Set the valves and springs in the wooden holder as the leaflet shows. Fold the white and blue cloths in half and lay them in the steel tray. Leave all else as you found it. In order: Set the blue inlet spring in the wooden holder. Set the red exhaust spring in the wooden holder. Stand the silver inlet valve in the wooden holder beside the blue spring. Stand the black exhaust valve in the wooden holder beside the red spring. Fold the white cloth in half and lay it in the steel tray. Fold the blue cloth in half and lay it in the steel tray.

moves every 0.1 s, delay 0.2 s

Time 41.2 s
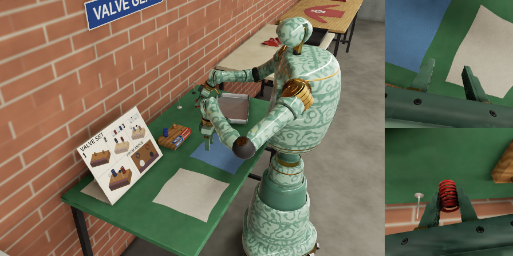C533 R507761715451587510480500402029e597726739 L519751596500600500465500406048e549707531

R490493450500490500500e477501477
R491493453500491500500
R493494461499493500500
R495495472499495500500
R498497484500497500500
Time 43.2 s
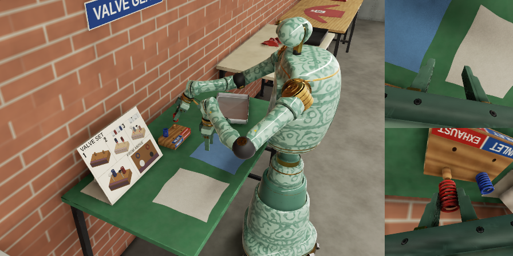C533 R474765683451587500501500400029e568719710 L519751596500600500465500406048e549706531

R499519500500500501500
R501517500
R500516501
R500509501
R499505501
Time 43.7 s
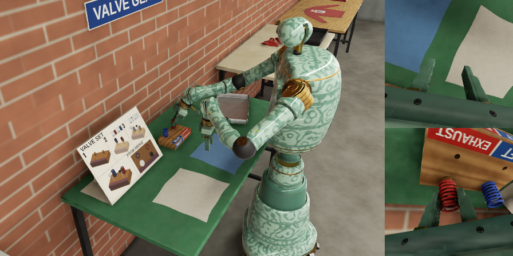C533 R473775683450587500501500400029e568720706 L519751596500600500465500406048e549707531

hold
hold
hold
R499501500500500500519
hold
hold
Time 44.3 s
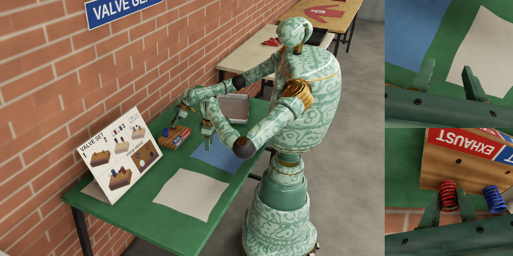C533 R473776683450586499501500400030e568720706 L519751596500600500465500406048e549707531

hold
R501495500
R501489500
R501481501
R502471503
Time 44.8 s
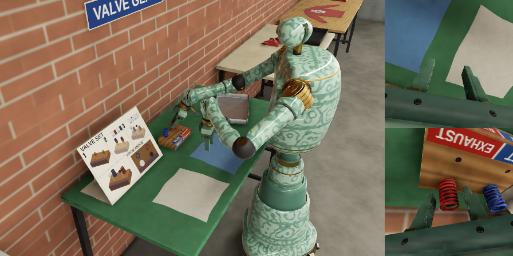C533 R472774683450586500501500400048e568720706 L519751596500600500465500406048e549707531

R505466510500502501500e502496518
R510466520501505502500e507499525
R515471530501508503500e513503529
R519476539501510504500
R521485545501510505484
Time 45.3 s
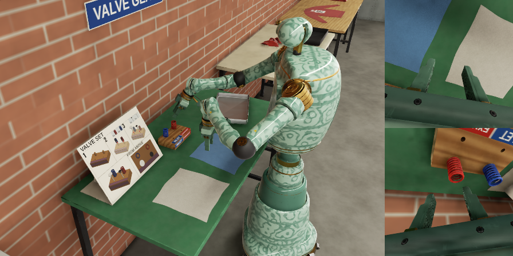C533 R478756693446584505492501400048e572719717 L519751596500600500465500406048e549707531

R522495547501511505500
R524503549501512505500
R524507550501512506500
R524508550502512506500
R524508550502512505500
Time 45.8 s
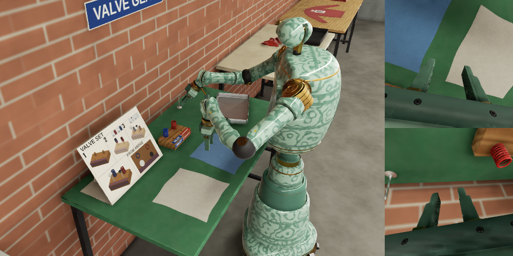C533 R491755719440578519471501404032e588724734 L519751596500600500465500406048e549707531

R524508549501511505500e533498525
R524508546501511505500e531496523
R520507539501509505500e526496517
R514505528501507503500
R508502516501504502500
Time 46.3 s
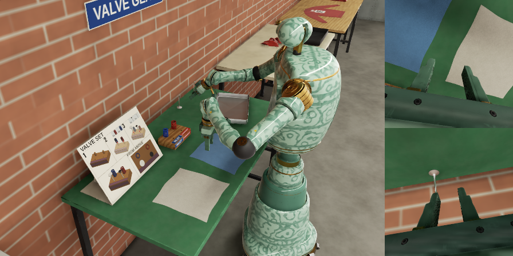C533 R503759742438572532454500411032e605723746 L519751596500600500465500406048e549707531

hold
R501500501
hold
hold
R495501503
R489501506
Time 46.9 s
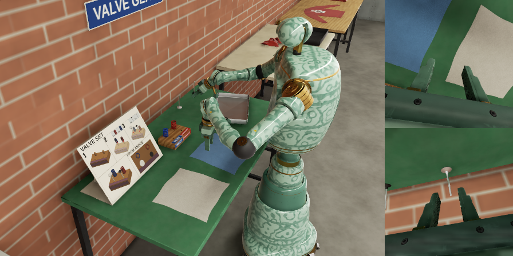C533 R505760746438570535451500413032e608723748 L519751596500600500465500406048e549707531

R480502511
R473503517
R469503520
R467502520500500500500
R468503519
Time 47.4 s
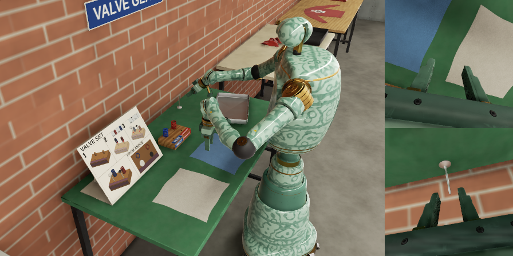C533 R493761754438571535451500413032e599722744 L519751596500600500465500406048e549707531

R471505518
R478509514
R486514509
R494518504
R499519501
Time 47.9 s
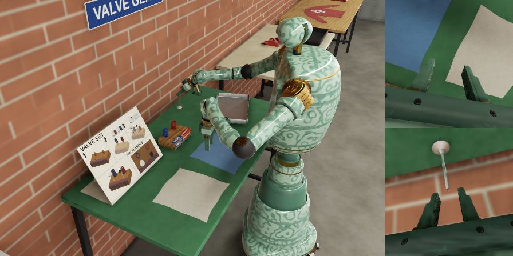C533 R479768763439571535451500413032e585718737 L519751596500600500465500406048e549706531

R500515500
R501509500
R501504499
hold
hold
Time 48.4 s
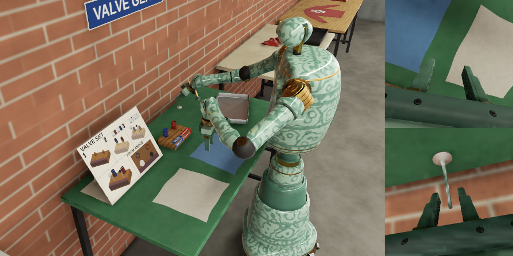C533 R479774763438571535451500413032e583719734 L519751596500600500465500406048e549707531

hold
hold
R500499500
hold
hold
hold
R500499500500500500468
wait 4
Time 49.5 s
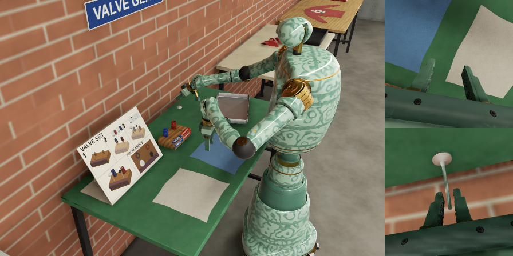C533 R479774763438571535451500413005e583719734 L519751596500600500465500406048e549707531

hold
R501496500 L501499501501500500510
R501491500 L502499502503499500500
R501484499 L503499503507498500500
R501476497499501499500 L504499505511497499500
R505474491497501498500e505494511 L506499506514497499500
R510478480493502498500 L506499507515496499500
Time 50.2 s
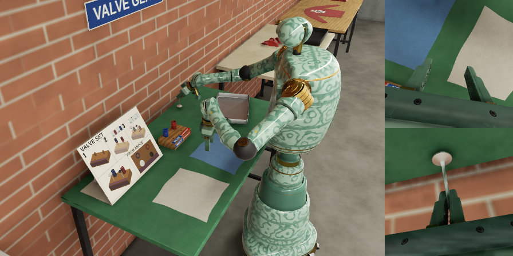C533 R479768762439571535451500413005e584718736 L520751597501600508467508406058e552708528

R515485469489503497500 L506498507515496499500
R518491461486504495500 L506497507515496499500
R521494455484504494500 L506498507515496499500
R522495452483504494500 L506498507515496499500
R522495452483504495500 L505497507515496499500e521509490
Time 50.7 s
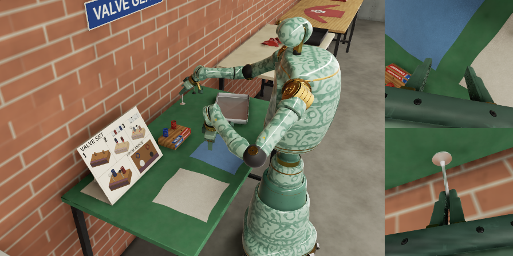C533 R486759747444580524446487417005e589720739 L523750601502594535475535410058e562712521

R522495453483504495500 L505496507516496499500e522510491
R522495452483504494500e503506497 L506497507516496499500
R522494452483504494500 L506497506515496499500
R522494452483505494500 L505496506515496499500
R523494452483505494500 L505496507515496499500
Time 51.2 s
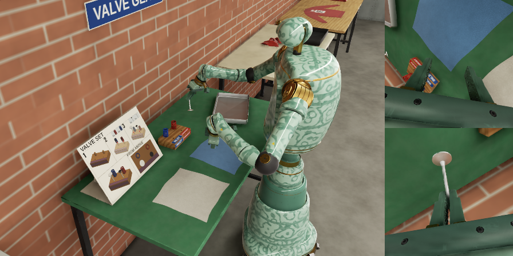C533 R497756721452588501437467429005e592724737 L526748605501579561482560422058e573717516

R522494451483504494500 L505496507515496499500
R522494452482504494500 L505496506515496499500
R522493452482504494500 L505496506515496499500
R522492452483504494500 L505496506515496499500
R522492451483504494500 L506496506516496499500
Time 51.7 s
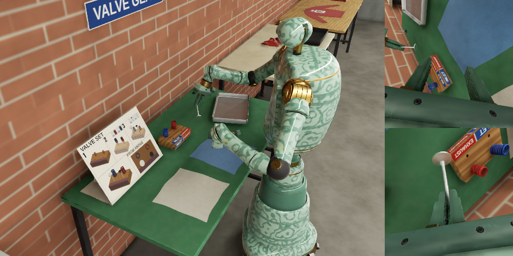C533 R510752692460588474427453450005e593729733 L529746608497556583490582444058e583721513

R522492451483504495500 L505495505516496499500
R522492452483504495500e507514484 L505495505515496499500e523517509
R521491453483504495500e507515482 L505495505515496499500
R521491453483504495500e508515481 L505496505515496499500
R522491453483504495500e510515479 L505495505515496499500
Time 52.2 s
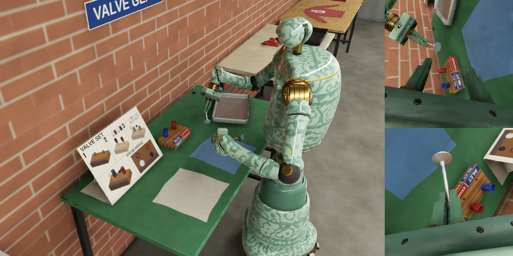C533 R521748665465579450420447473005e596735726 L532744611491530595496595470058e596729517

R521491455484504495500e511515478 L505495504515496499500
R520491457484504495500e512515476 L504496504514496499500
R516492464487503496500e511513479 L503496503512496499500
R511494475491502497500e508509484 L503497502508497500500
R507497486494501498500 L502498501505499500500
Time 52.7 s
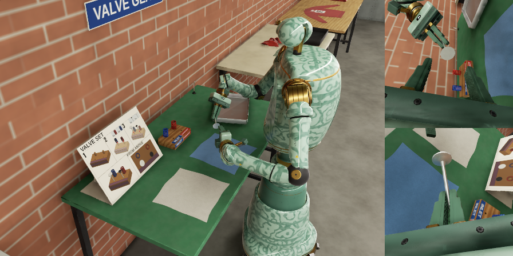C533 R531743641467565431414449494005e601743714 L534741613484504599500600496058e607737525

R503499495 L501499501
hold
hold
hold
B500499496
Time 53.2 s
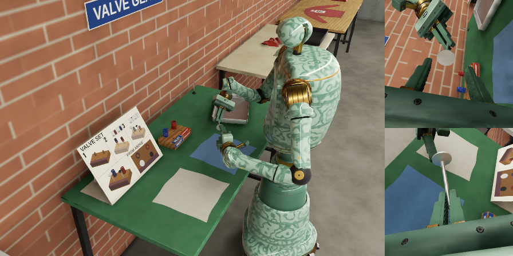C533 R532743637467561428413451498005e603744711 L534741613483500599500600500058e609738527

B500496484
B499493467
B499490452
B498488442
B498487437
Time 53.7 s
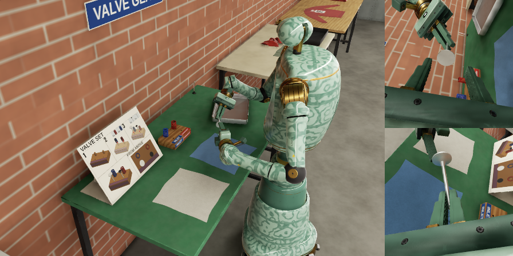C533 R535743652459562433413451508005e611744716 L534741628495500600500600500058e600738532

B498487437
B498487443
B499490454
B499493468
B500497485
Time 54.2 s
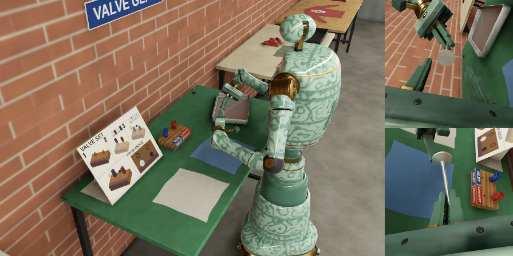C533 R544743676446561442417451525005e633744724 L538741653515500599500600500058e582738547

hold
hold
hold
hold
hold
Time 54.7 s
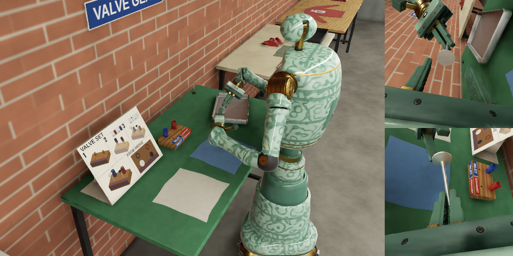C533 R545743679445562444417451527005e636744725 L539741655517500598500600500058e580738549

hold
L501498504
L502497509
L503497514
L503497517
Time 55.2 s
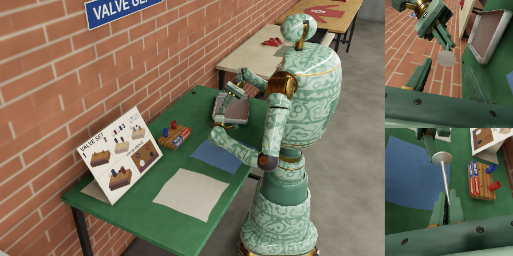C533 R545743679445561444417451527005e636744725 L539740657517500598500600500058e579739550

L504497517
L504498514
L503499508
L502500504500499500460
L501500502500499500460
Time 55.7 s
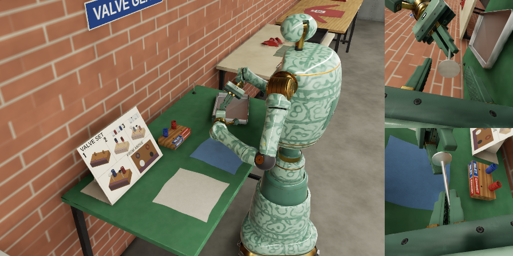C533 R545743679445561443417451527005e636744725 L541739665517500599500600500057e578741555

L501499501500500500460
L500499501500500500490
L500500501500500500490
L500500500500500500490
hold
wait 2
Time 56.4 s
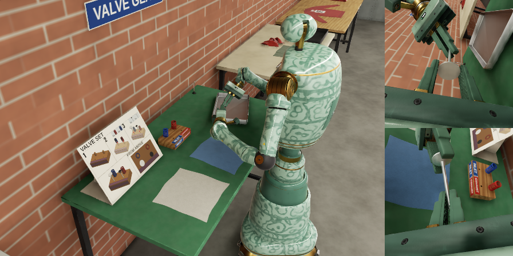C533 R545743679445562444417451527005e636744725 L541739666517500599500600500035e578741555

R500500499500500500521
hold
hold
hold
R501499502 L500499498
R502499505 L499499495
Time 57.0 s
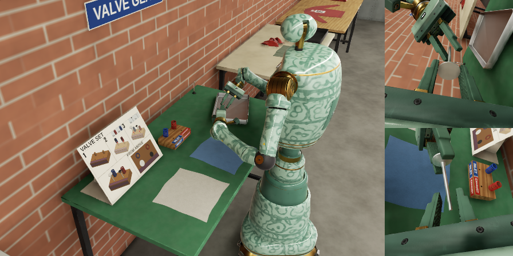C533 R545743679445562444417451527026e636744725 L541739666517500599500600500035e578741555

R503500509 L497500491499500501500
R504500514 L494500488498501501500
R505499517 L490500489495502503500
R505500517 L485501492491503505500
R505500515 L481502495488503507500
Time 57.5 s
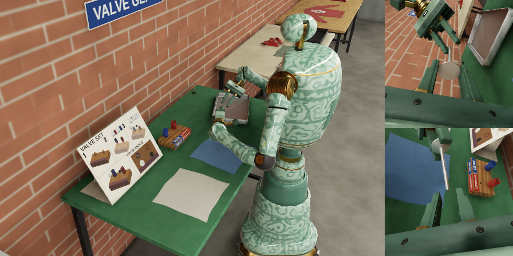C533 R547742686445561444417451527026e639743729 L537740661518506598496600494034e575738551

R504500511 L479503497486504508500
R502500506 L478504498485504509500
L477503498484504509500
L478503498484504509500
L477504498484504509500
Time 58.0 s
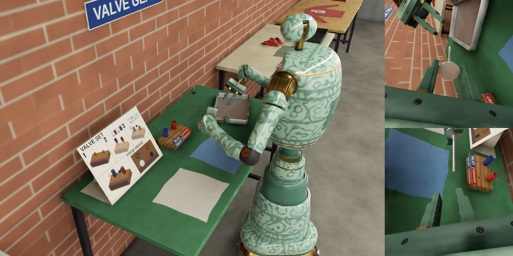C533 R548743690445561444417451527026e641742732 L527741660522533592481594471034e556728550

L477504497485504509500
L477503497485504509500
L477503497484504509500
L477502497484504509500
L477502497485504509500
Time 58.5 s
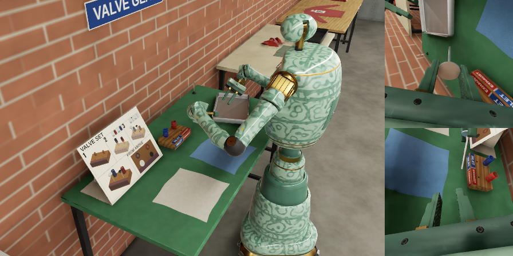C533 R548743690445562444417451527026e641742732 L514744659520562576462577448034e541719556

L476502497485504509500
L476502497484504509500
L477502497484504509500
L477502496485504509500
L476501496485504509500
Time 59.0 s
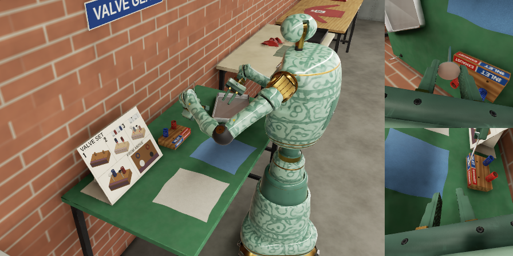C533 R548743690445562444417451527026e641742732 L500745658513584553446551433034e530712567

L476501496484504509500
L476501496484504510500
L476501497485504509500
L476501497485504509500
L477503497486504508500
